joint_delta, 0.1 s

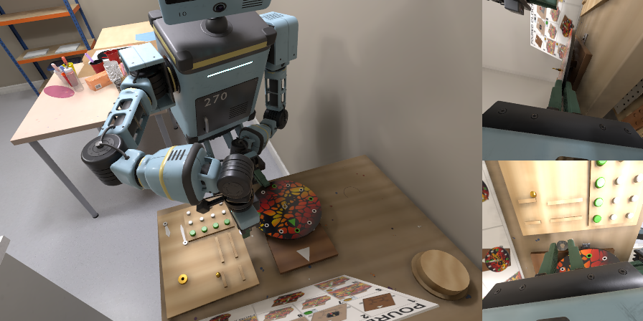R joints 105 38 -84 88 -96 91 -35, 550 -215 97, 0 0 -100, -100 9 0, 21. L joints 24 4 -64 104 -80 -61 -13, 413 -47 34, 100 -8 0, 0 -1 -100, 6. Torso joints 448. Base. Camera 873 -361 685, -65 33 -69, 51 85 -8

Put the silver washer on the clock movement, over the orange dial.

R504428495504499503576489 L500500501502505501499494 B500500500
